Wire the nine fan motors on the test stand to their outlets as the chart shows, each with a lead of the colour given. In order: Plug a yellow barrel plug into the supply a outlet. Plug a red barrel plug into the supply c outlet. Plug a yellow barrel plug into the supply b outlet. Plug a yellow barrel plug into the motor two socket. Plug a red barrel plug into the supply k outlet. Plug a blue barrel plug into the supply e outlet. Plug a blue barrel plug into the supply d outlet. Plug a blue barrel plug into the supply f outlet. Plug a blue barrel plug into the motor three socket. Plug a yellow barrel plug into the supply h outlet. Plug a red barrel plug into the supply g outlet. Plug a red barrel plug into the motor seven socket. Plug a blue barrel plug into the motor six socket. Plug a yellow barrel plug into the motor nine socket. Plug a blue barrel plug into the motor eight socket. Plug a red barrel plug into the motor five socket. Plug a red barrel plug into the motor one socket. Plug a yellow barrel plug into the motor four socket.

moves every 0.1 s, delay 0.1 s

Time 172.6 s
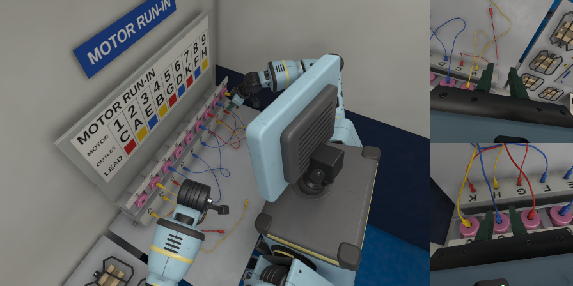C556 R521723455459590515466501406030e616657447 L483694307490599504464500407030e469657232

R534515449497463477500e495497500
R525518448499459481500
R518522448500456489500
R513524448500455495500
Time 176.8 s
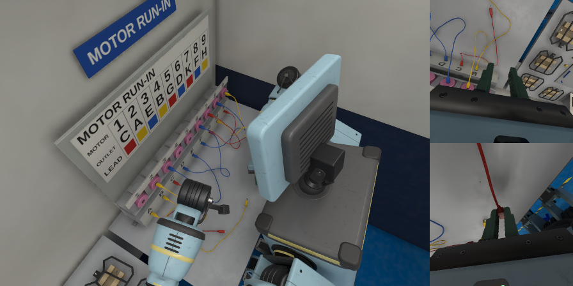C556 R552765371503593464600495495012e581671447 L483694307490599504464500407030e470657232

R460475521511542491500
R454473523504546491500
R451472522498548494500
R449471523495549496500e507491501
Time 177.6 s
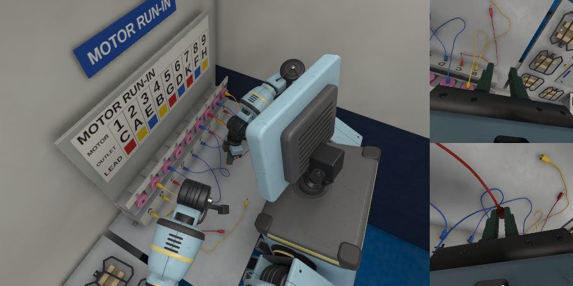C556 R515743390484596476520480404012e580660445 L483694307490599504464500407030e470657232

R462480518498536518500e507502503
R459482521500533518500e499509503
R450481526500532516500e485505497
R450485527500525510500e477501493
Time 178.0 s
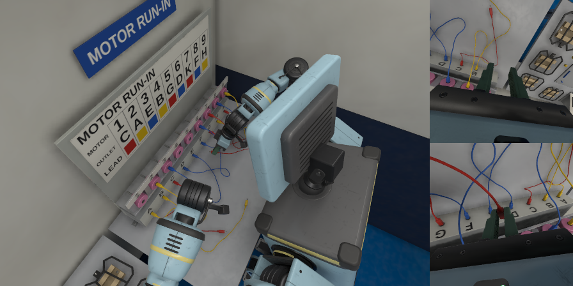C556 R497733398452587490471474408012e582660445 L483694307490599504464500407030e470657232

R457488522501512505500e479498492
R472495514e486500494
R488498506
hold
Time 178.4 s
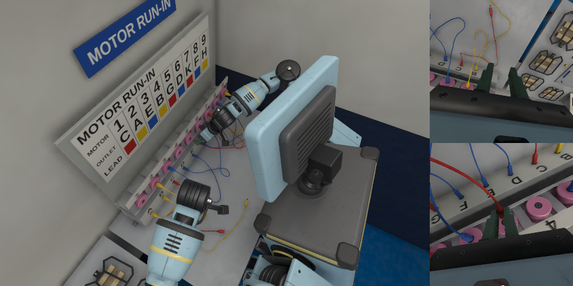C556 R479729408444583503453471417012e574660442 L482694307490599504465500407030e469657232

R501501500500500500500
hold
hold
R499500500
R497501500499500499500
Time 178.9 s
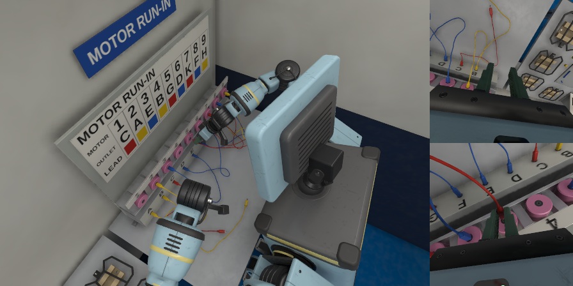C556 R479728408444583503453471417012e573660442 L482694307490599504464500407030e469657232

R495501501
R495501502
R495500503
R495500503
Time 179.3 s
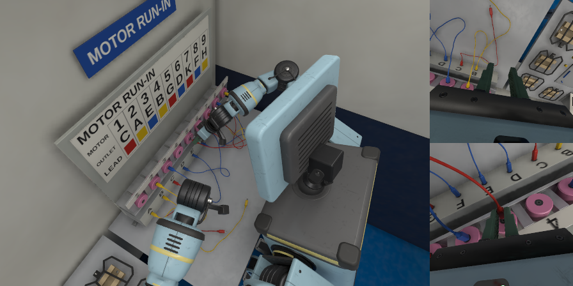C556 R477729409444583502453470417012e572660442 L482694307490599504464500407030e469657232

R495500503
R494500503
R492501503
R492501504
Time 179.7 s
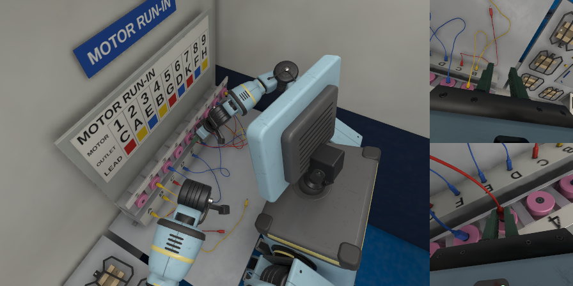C556 R476729410445583502453471417012e571660441 L483694307490599504464500407030e469657232

R491501504
R489501505
R488501505
R498501501500500500500
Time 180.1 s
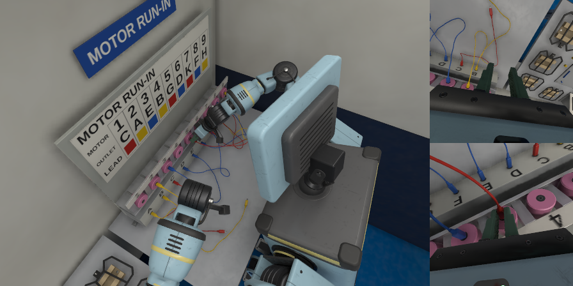C556 R474729411445584502453471417012e570661441 L483694307490599504464500407030e469657232

hold
R498501500
hold
hold
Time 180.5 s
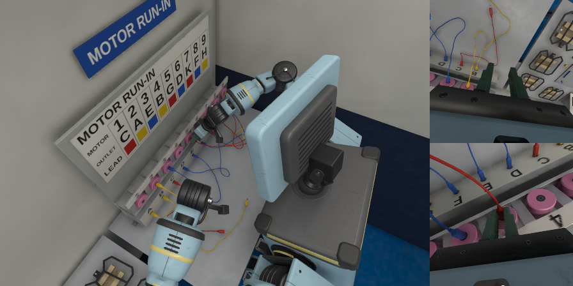C556 R474729411446584502452471417012e570660441 L483694307490599504464500407030e469657232

hold
R499501499500500501500
R501501499
R501501498
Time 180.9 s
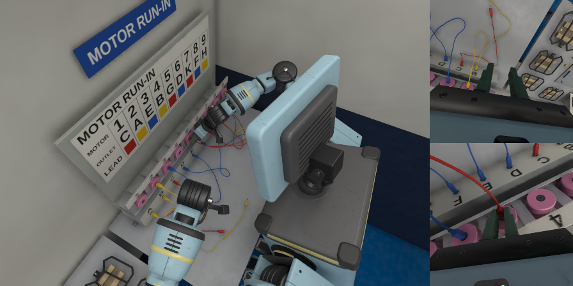C556 R474729411445583502453471417012e570660441 L483694307490599504464500407030e469657232

hold
hold
R500500500500500500500
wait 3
R500500500500500500518
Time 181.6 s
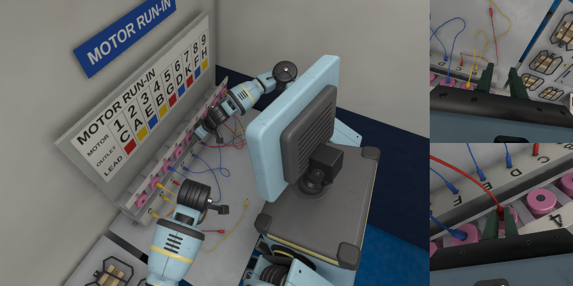C556 R474729411445583502453471417012e571660441 L483694307490599504464500407030e469657232

hold
hold
hold
R503497499 L500502500500496501500
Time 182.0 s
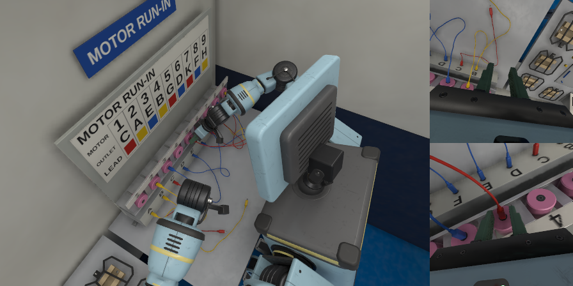C556 R474729411445583502453471417030e571660441 L483694307490599504464500407030e469657232

R508489499 L502508501500485502500
R515481497 L504514502500473503500
R523476491500500499500 L505519502500462505500
R532472486500500497500 L506523502500455506500e498493517
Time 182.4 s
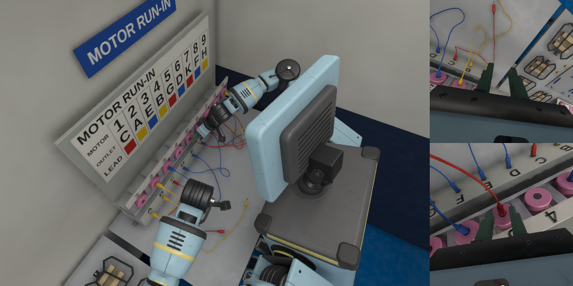C556 R478724410444583502453470417030e574658442 L483697307487599501485499401030e469657233

R544468481501500493500 L507525501499452506500e497493520
R553465481501501488500 L508527501498451506500e496495525
R556462486502502481500e521474494 L509529501497451505500e495496529
R558462490502503476500e517474492 L511530502496452505500
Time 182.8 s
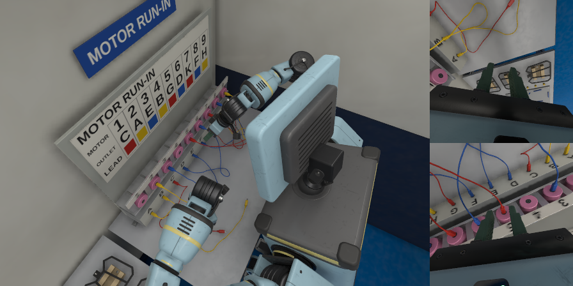C556 R495711403452588503450476417030e584649442 L486708308482598489551500414030e467654242

R563470488501504475500e516478492 L511530502495452504500
R563477486500504478500e517482494 L512531503495451503500
R554483487500503484500e516488496 L514532503495451502500
R537488491500502489500 L515533503494452501500
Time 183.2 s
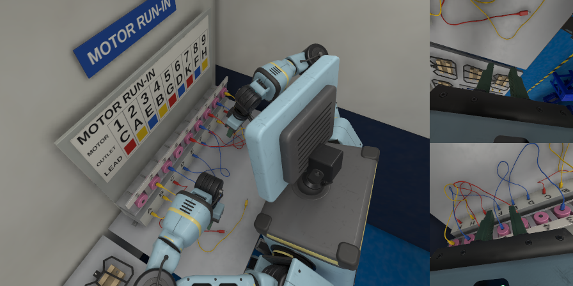C556 R521697397483598506441495419030e592640439 L491721309491595471595499469030e466655254

R518495496 L514534504494452499500
L514535506495452499500
R500500499 L514536506495451498500
L515536507495451497500e496522494
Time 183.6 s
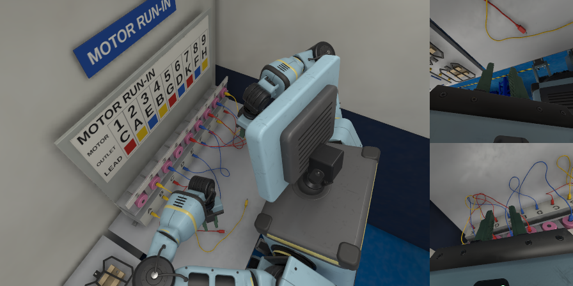C556 R531694395492599506439500420030e596638438 L497736310516592465592499540030e463664260

L515537508496452496500
L514538509497452496500
L513541509498453495500
L510542508499460496500
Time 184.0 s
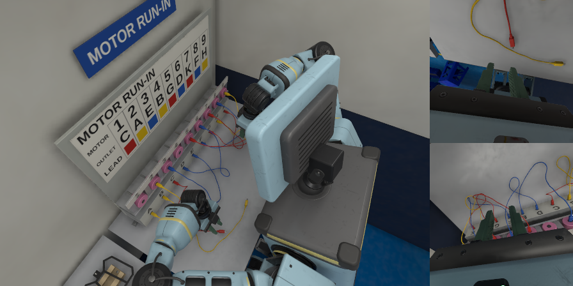C556 R531694395492599506439500420030e595637438 L504752314542589481543500591030e462674255

L507540506500478498500
L504531503501493500500
L502516501
hold
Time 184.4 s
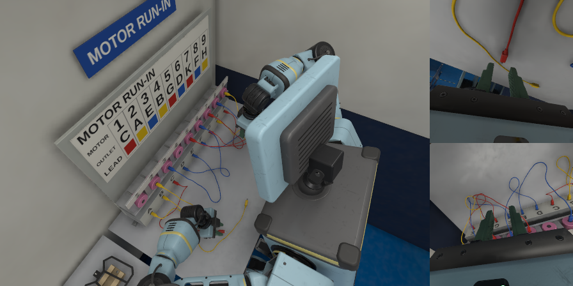C556 R531694395492599506439500420030e595637438 L507768316550587497507500600030e462685252

R500500500 L500500500
Le500497503
hold
hold
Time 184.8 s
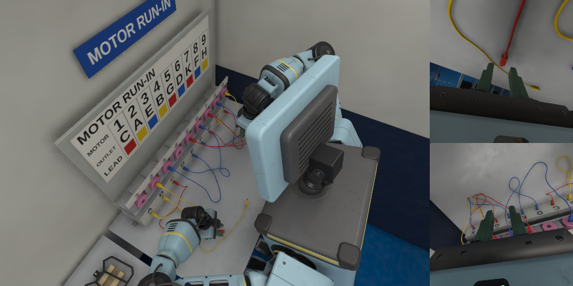C556 R531694395492599506439500420030e595637438 L507769316549587497507499600030e462685252

hold
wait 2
R499499500500501500500
hold
hold
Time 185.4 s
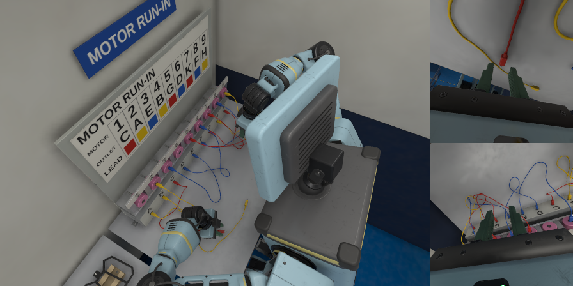C556 R531694395492599506439500421030e595637438 L507769316549587497507499600030e462685252

hold
L500509501
L500517501499500499500
L500517500
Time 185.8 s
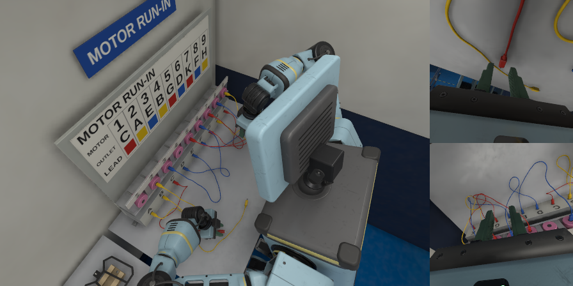C556 R531694395492599506439500421030e595637438 L507772316549587497507499600030e462685253

L500511500
L501506500
hold
L500501501500499500470
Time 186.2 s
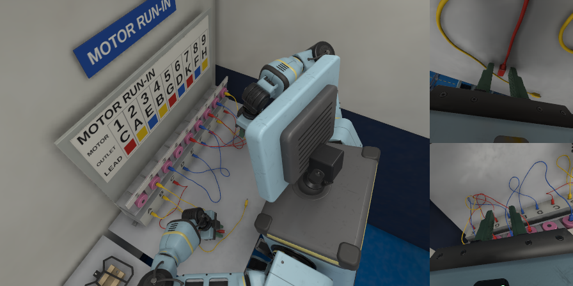C556 R531694395492599506439500421030e595637438 L507776316550587497507500600030e462689254

hold
L500501500500500500500
hold
hold
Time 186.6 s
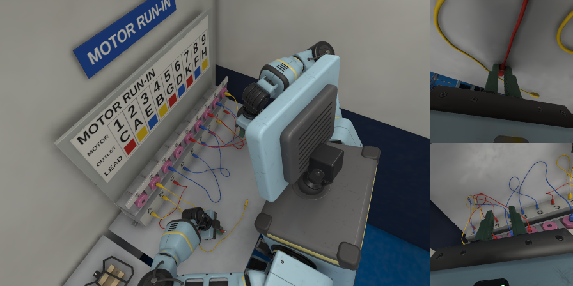C556 R531694395492599506439500421030e595637438 L507776317550586498506499600012e462689254

hold
L500494500
L500485500
L499469501
L498455501500502499500
